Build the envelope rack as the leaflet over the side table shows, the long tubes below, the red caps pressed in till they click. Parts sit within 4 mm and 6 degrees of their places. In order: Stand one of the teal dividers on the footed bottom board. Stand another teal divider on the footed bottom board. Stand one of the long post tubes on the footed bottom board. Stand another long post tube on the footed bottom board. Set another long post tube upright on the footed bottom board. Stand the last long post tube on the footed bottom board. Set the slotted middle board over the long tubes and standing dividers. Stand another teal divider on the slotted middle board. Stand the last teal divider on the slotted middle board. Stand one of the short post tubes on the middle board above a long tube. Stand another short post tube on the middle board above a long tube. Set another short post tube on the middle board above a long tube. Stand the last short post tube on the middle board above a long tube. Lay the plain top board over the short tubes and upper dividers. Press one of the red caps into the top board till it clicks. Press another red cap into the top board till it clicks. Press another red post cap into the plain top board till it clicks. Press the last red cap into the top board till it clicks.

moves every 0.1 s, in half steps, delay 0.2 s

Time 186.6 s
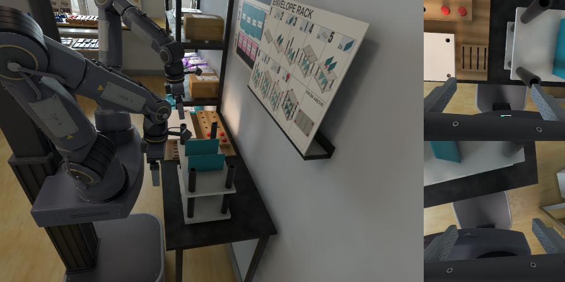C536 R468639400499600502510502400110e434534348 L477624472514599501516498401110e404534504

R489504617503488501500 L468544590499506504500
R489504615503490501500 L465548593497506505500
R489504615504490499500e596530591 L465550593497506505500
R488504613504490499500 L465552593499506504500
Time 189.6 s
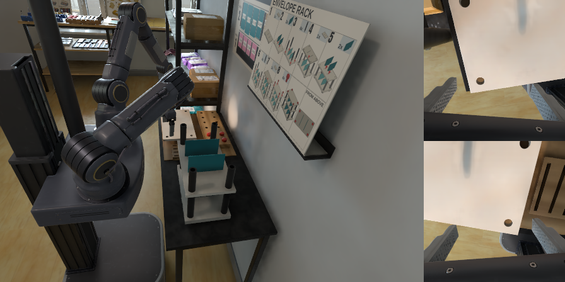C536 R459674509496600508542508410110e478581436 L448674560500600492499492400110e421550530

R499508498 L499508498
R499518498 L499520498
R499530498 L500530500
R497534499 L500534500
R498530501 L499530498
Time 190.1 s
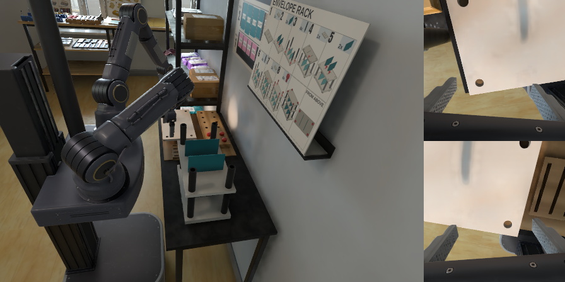C536 R459676509496600508542508410110e478582436 L448676560500600492499492400110e422551531

R498522501 L498522494
R498514501 L500512494500500500500
R497506503 L499506492
R497502505 L501500491
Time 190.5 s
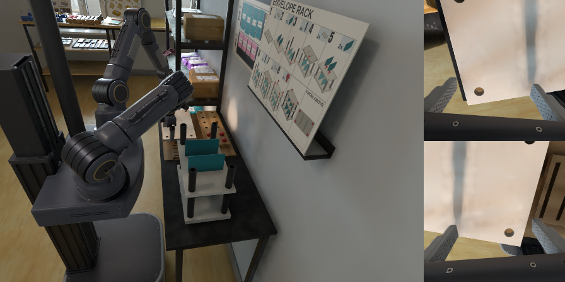C536 R459683509496600507542508410110e477586438 L448683560500600492499492400110e425556535

R496500506 L501498489
R496498508 L501498489
R496498508 L501498489
R496494508 L500494487
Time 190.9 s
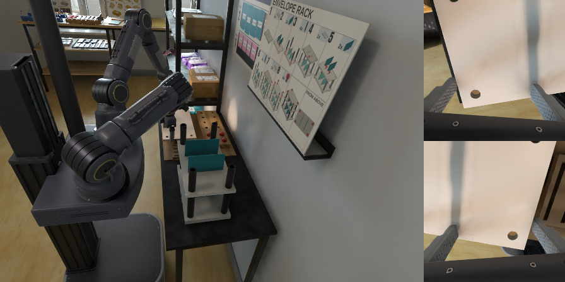C536 R458684510496600507542508410110e477587439 L448684559500600492499492400110e425556535

R496490508 L500490487
R496480508 L500480485
R496470508 L500472485
R496464506e499492498 L501466485
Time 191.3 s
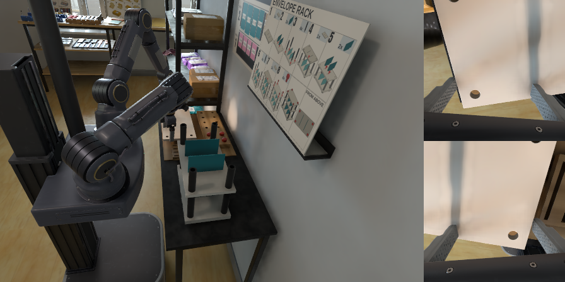C536 R458683511496600507542508410110e477587439 L448683559500600493499493400110e425555534

R496464506 L501466485
R498476507 L501478485
hold
hold
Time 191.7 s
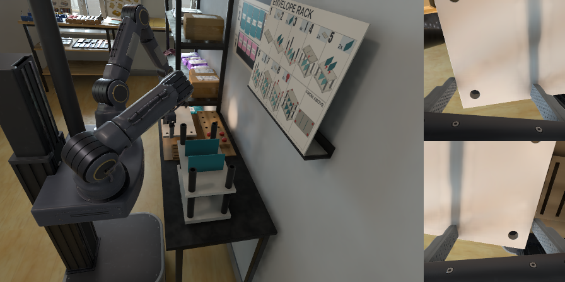C536 R458677511496600507542508409110e477584438 L448677559500600493500493400110e423551530

R499482498 L503484478
R501468489 L507470468
R504448480 L508450460
R507434475 L511436455
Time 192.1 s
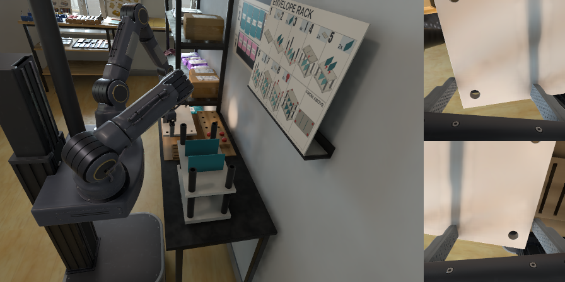C536 R459675510496600507542508409110e478582436 L449675558500600493500493400110e422549528

R510420472 L514422451
R509412470 L513414450
R509406470e508452453 L513408448
R509406470e506456452 L511408448
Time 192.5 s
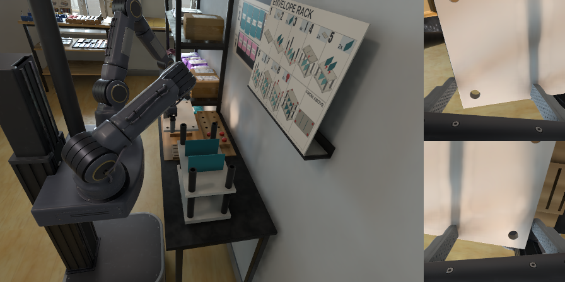C536 R461661503496600507542508409110e480571427 L451661551500600493500493400110e415540517

R509404470e501456451 L513408450
R507406468e497458453 L513408450
R509406468e495460453 L513408448496504499500
R510408465e495462451 L514410445
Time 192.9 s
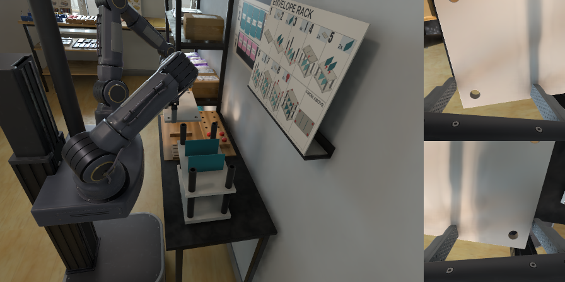C536 R464642495496600507541508409110e481561415 L453642543500600493500493400110e404534506

R513414456 L517416436
R516426445 L522428426
R520442433 L526444412
R523460421 L529460402
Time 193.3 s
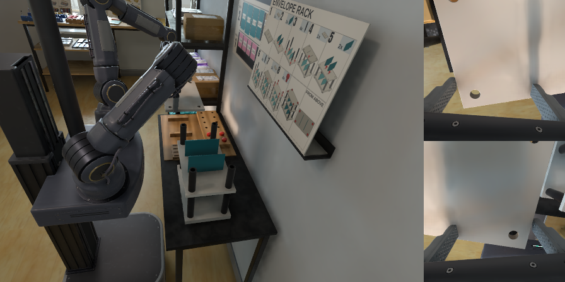C536 R466626487496600506541507409110e480555406 L456626535500600493500493400110e397533500

R525478414e501480411 L531480395
R527490414e499484412 L531492393
R527494414e492484410 L531496393
R526494412e482484411 L532496391
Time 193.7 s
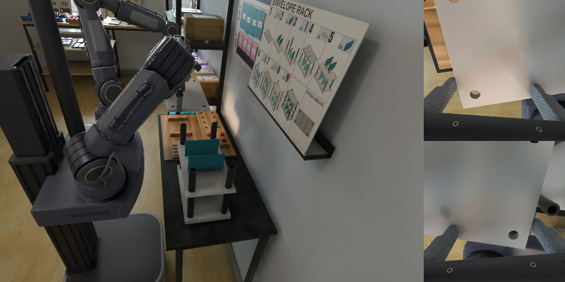C536 R472618470496600507541507409110e480548388 L462618518500600493500493400110e392533498

R526494412502498499500e474486414 L533496393
R527496414e467486418 L531496393
R527496414e459486419 L531496393
R527496414e451486425 L531498393
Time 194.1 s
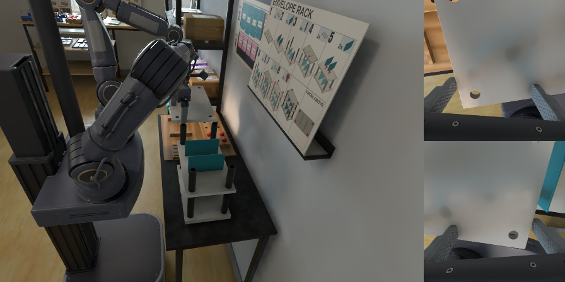C536 R479618450496600506541507409110e476545369 L468618498499600493500493400110e394533500

R527496414e442486432 L533496393
R527496414e437486441 L533496395
R526496416e433484450 L531496395
R527496416 L531496395
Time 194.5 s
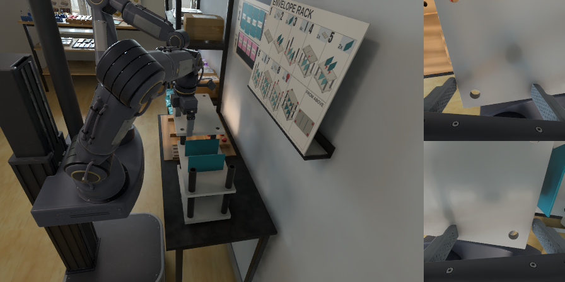C536 R486618427496600506541508409110e462541350 L476618475499600493500493400110e408534506

R526496416 L530498396
R525500421 L529500400
R520506433 L525508414
R517514448 L519514429
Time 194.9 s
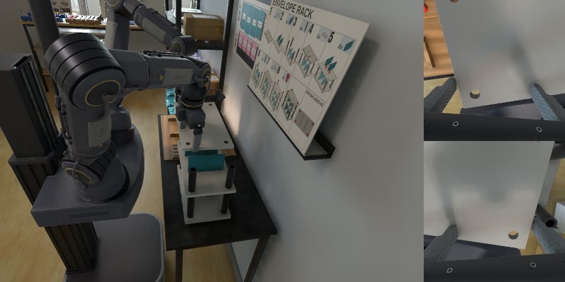C536 R492618408496600506541508409110e447538344 L482618456499600493500493400110e425536505

R509516468 L513516448
R505512482 L509514463
R499506496 L505506477
hold
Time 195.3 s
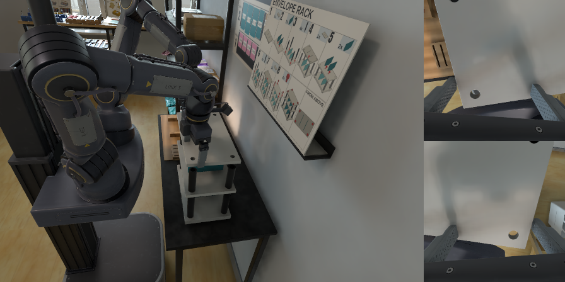C536 R496622396496600506541508409110e443537344 L486621444499600493500493400110e435538501

hold
R495502510 L499502490
R495508512 L499508492
R495512512 L499510492
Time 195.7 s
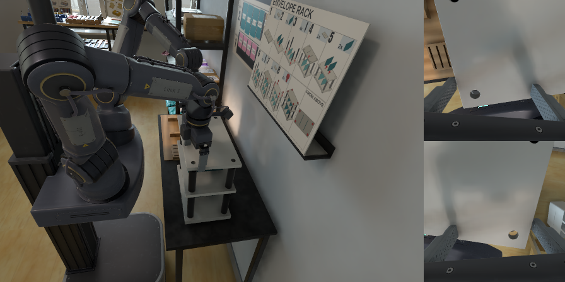C536 R496622395496600506541507409110e442537344 L486622443499600492499492400110e436538501

R495512510 L499510492
R495510510 L499508490
R497508509 L499508490
R497504509 L501504489
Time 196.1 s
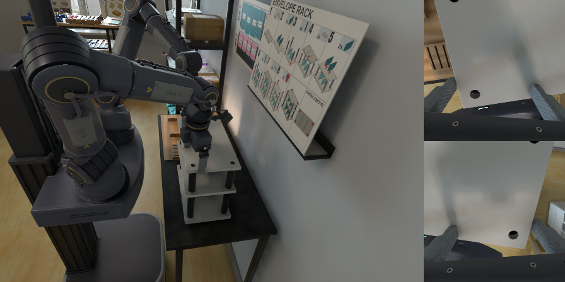C536 R496626395496600506541507409110e444537343 L486626443499600493500493400110e437538501

R495502510 L501502489
R495502510
L499496492
R496498508 L500496494
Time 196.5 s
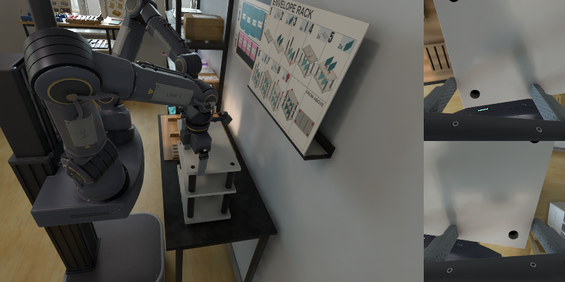C536 R496627395497600506541507409110e445538343 L486627443499600493499493400110e438538501

R497498503 L499496498
R499496498 L496494501
R500494494 L496492506
R499486490 L497484509
R499476490 L495474512
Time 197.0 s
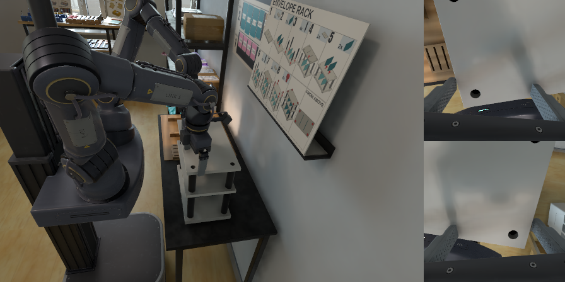C536 R496626395496600507542508409110e444537343 L486626443500600492499492400110e436538502

R499458492 L495460510
R500450494 L496450508
R499464498 L499464503
R498486501 L498486501
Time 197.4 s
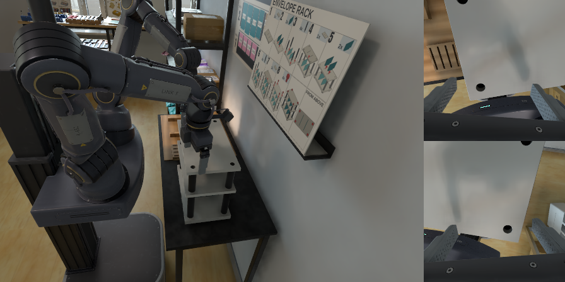C536 R497620393496600508542508410110e438535345 L485620445500600491498491400110e431537503

hold
hold
hold
hold
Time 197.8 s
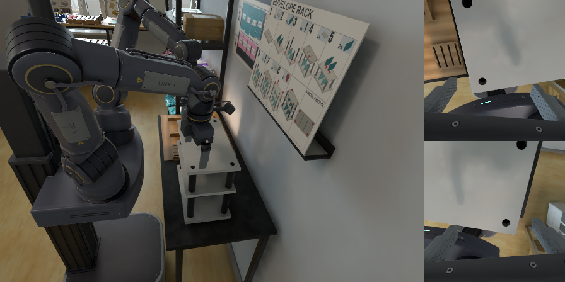C536 R497617393496600507542508410110e438535346 L485617446500600491498491400110e431537503

R496500501 L496500501
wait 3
R494492489503496497500 L510500518500498500460
R493484477506488494500 L524500536502496499460
R488472464509482489500 L542502558502494499460
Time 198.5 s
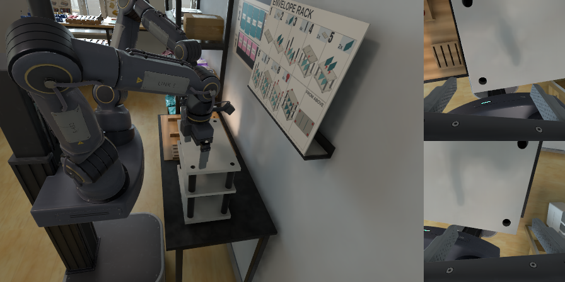C536 R496617393496600508542509410110e435535346 L485617446500600491498491400110e431537503

R488466451512476486500 L556504575503492501500
R487460445515474482500 L562504583504492501500
R485460442515472482500e427496555 L566504586504492501500
R483458440515470482500 L566504588504490499500
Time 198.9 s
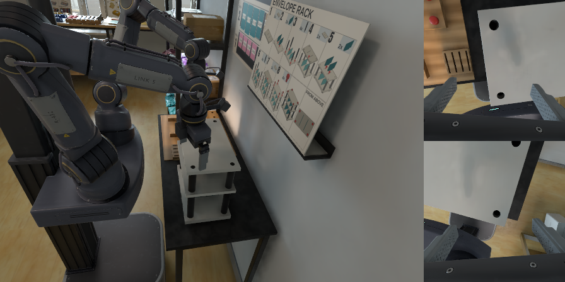C536 R495612385502599514553511416110e422532355 L494618457500600492502492400110e432538505

R483458440515470482500 L566506588504490499460e532524521
R484458442515470482500 L559512578504492499460
R485458440515470482500 L554524571504492499472
R484458442515470482500 L547550561504492499500
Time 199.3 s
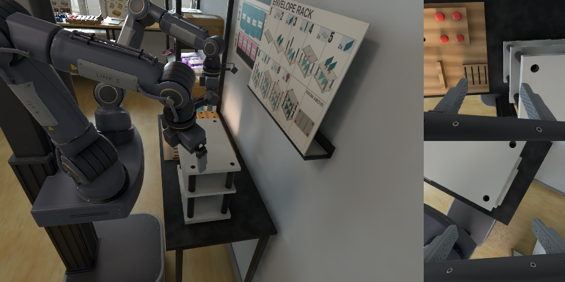C536 R491602371512595529573512433110e408532364 L510619478500600495510495401070e440543510

R484460442513470483500 L541574554504494499500
R481458441513470483500 L534590546504496499500
R482460443515472482500 L530592541502496499500
R483462447514474485500 L527596539502496499500
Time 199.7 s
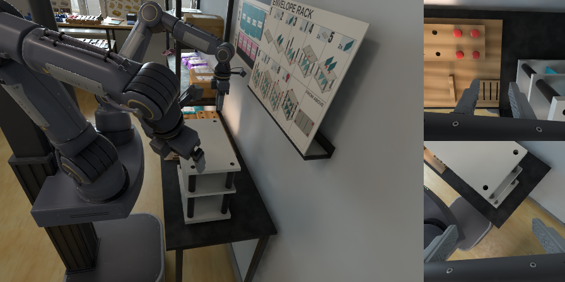C536 R488593359516589543587508452110e407532363 L520632491500600498515498401042e450550512

R485468454512478486500 L527598539502496499500
R490476468508484491500 L527596538502496499500e546554519
R491484480504488494500 L526596536502496499500e545558517
R495492491 L523590532502496499500e540556512
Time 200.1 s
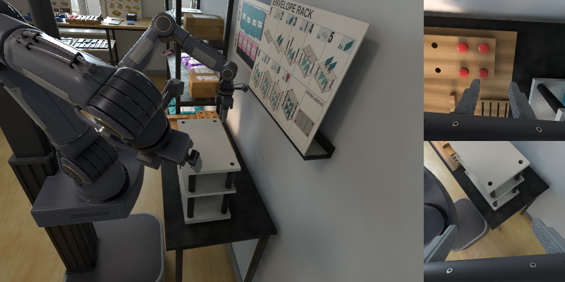C536 R486586349517583553594502467110e410532360 L526650498500600499517499402042e457558515

R497496497 L516576524501496497500
L509556514501498497500
L504538505
L501520502
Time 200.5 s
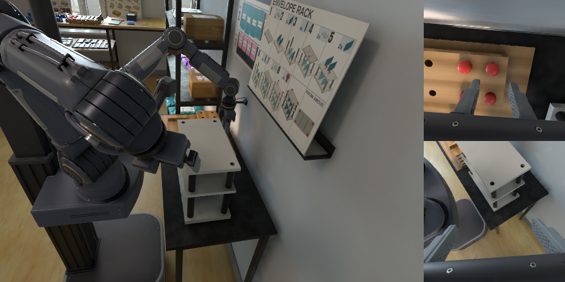C536 R485584346516581556596500472110e412532359 L531670505500600500520500402042e466569518

hold
hold
hold
hold
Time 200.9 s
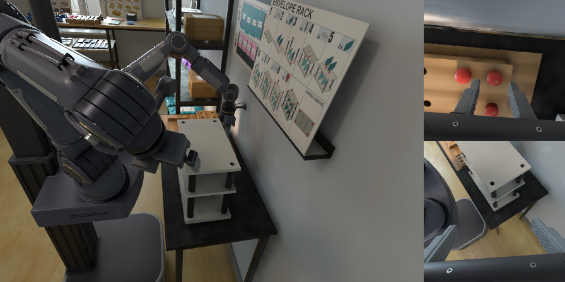C536 R485584346516581556596500472110e412532359 L532675506500600500520500402042e468573518

L497516499
L497536499
L498542501
L498532501
L498518501
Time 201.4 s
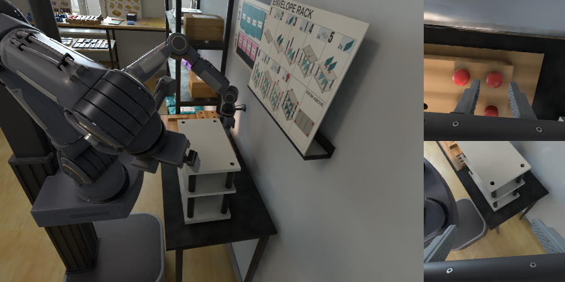C536 R485584346516581556596500472110e412532359 L532680506500600500520500402042e470576518

hold
hold
hold
L497498499500500500460
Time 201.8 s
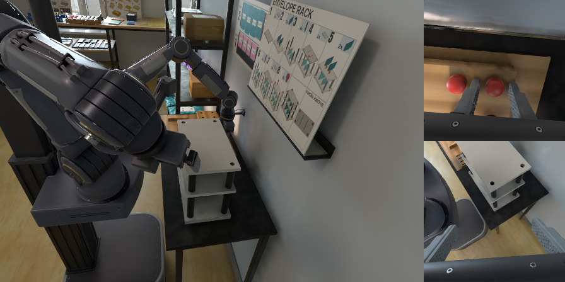C536 R485584346516581556596500472110e412532359 L532684506500600500520500402042e471577518

L497498499500500500460
L500498500500500500460
hold
L498500501500500500473
hold
L497490499
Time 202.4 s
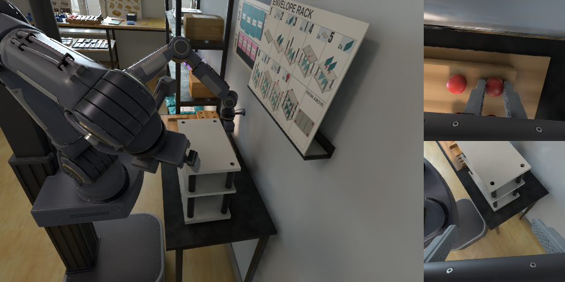C536 R485584346516581556596500472110e412532359 L532684506500600500520500402026e471577518

L497470499
L499444496
L496420495
L491406484e469452495
